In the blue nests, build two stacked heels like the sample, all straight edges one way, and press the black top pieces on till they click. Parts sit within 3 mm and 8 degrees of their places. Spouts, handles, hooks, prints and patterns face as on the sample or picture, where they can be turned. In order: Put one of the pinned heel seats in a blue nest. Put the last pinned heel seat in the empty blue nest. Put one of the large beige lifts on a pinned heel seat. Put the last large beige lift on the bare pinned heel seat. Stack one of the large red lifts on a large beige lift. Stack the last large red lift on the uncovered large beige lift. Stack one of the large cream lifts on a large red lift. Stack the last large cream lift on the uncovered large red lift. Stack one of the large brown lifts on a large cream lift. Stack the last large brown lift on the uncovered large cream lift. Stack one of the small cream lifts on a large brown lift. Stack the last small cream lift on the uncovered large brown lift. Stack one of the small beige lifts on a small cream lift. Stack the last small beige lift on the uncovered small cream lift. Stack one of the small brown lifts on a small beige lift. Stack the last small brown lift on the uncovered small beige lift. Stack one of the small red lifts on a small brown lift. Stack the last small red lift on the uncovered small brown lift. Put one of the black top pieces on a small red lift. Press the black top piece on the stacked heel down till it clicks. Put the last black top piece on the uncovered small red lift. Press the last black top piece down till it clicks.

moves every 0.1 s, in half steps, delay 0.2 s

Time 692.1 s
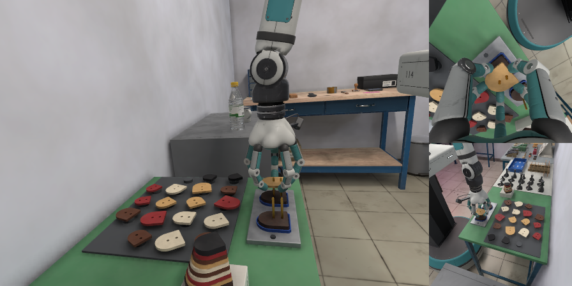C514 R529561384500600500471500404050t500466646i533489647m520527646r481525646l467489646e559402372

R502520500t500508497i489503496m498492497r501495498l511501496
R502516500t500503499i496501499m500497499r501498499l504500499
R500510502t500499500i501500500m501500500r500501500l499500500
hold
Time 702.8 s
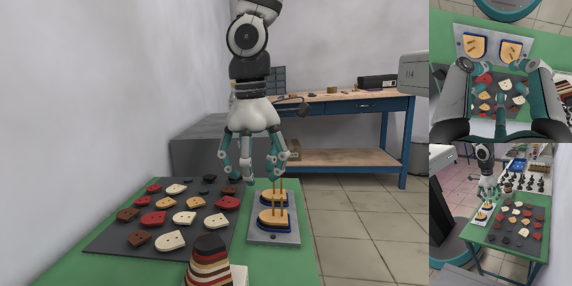C514 R514546370500600500431500428061t500462647i536488646m523531646r478531647l464488646e565395360

R479498525500416500500
R479500523500416500500
R477502523500416502500
R477508525500416502500
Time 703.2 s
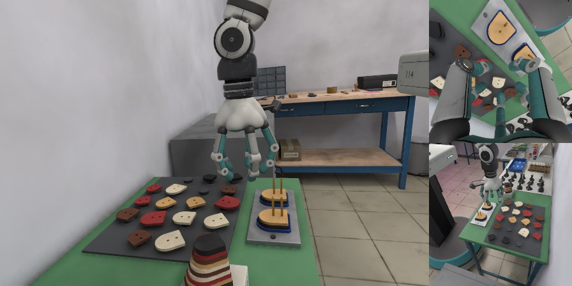C514 R509547375501600500486500401061t500462647i536488646m523531646r478531647l464488646e563397363

R479526525500416500500
R479546523500416500500
R478558521500420502500
R482558520500430502500
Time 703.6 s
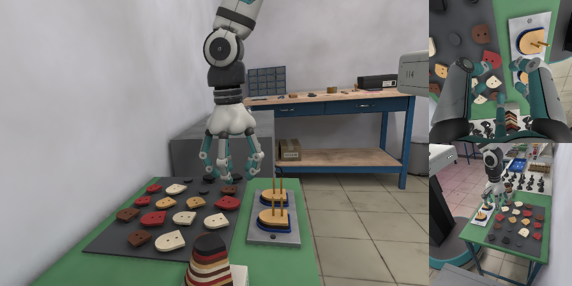C514 R504554380501600500546499411061t500462647i536488646m523531646r478531647l464488646e557403366

R488544514500450502500
R494524508500472500500
R498508504502488500500
R502502502
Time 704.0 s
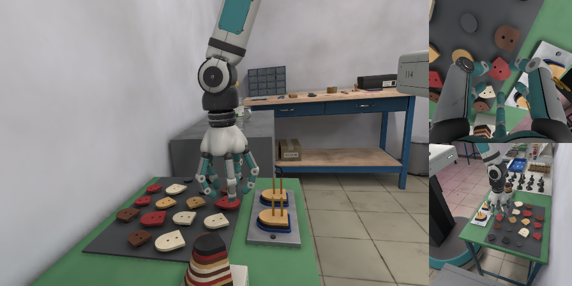C514 R501562382501600500572499430061t500462647i536488646m523531646r478531647l464488646e550410369

R502500500500500502500
hold
hold
R504514500
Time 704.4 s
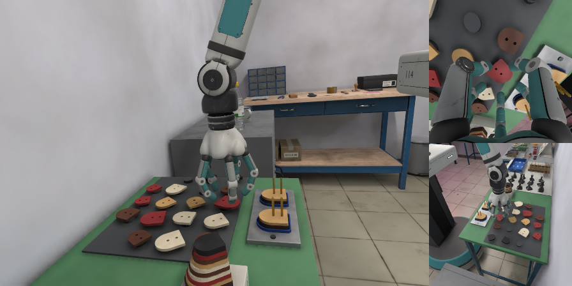C514 R501563382500600500572500431061t500462647i536488646m523531646r478531647l464488646e549411369

R504530502
R502532502
R500524500t500502500i499501500m499499500r501498500l501501500
R502514500t500505500i496502500m497496500r503495500l504502500
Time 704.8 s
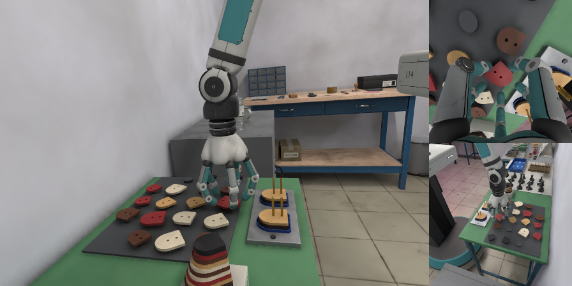C514 R502568382500600500572500431061t500462647i536488646m523531646r478531647l464488646e547414370

R502506500t500505500l504502500
Rt500505500i496501500m497496500r503496500l505501500
Rt500505500i496501500m497496500r503496500l505501500
Rt500500499i496501500m500501500r500499500l502500500
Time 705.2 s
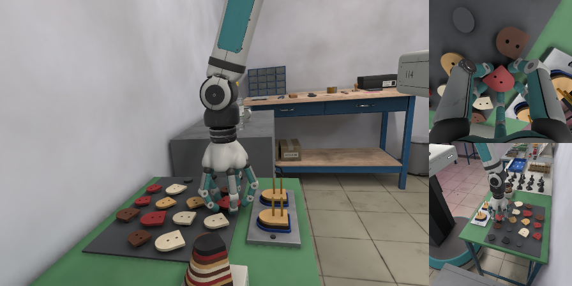C514 R502570382500600500572500431051t500467647i532490646m520528647r481527647l468490647e546416370

Rt500503499i498501500m498497499r502497499l503501499
Rt500507498i494502498m495493497r505493497l507502497
Rt500510496i489503495m492488495r508489494l512504495
R502496502t500511496i487504494m491488494r509488494l513504495
R502480502500502500500r508489495
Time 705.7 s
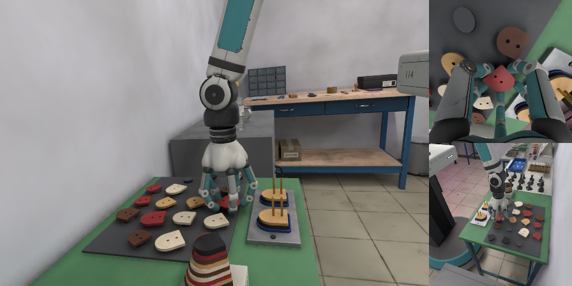C514 R502570382500600500572500431049t500468647i531490646m520527647r481526647l469491646e546416370

R504460502500506500500t500510496i488503495
R510430500500520500500m492489495l512503495
R516412502500538500500
R522426503500558500500
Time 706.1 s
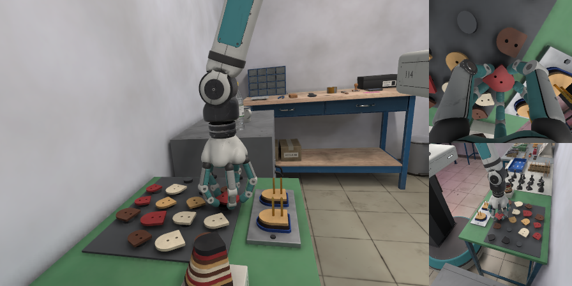C514 R502562382500600500567500426048t500468647i531490646m519527646r481525646l470491646e550410369

R528458503500574500500
R530482503498582498500
R530494503498584500500r509490495l512502496
R530498505500584500500
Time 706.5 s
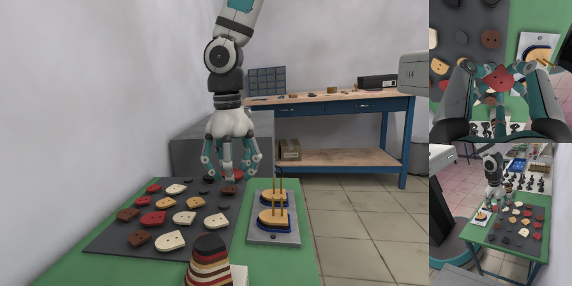C514 R508551383500600500523500403048t500468647i531490646m519527646r481525646l470491646e559401368

R532500503500584500500
R532498503500584500500
R532498503500584498500
R532498503500584498500
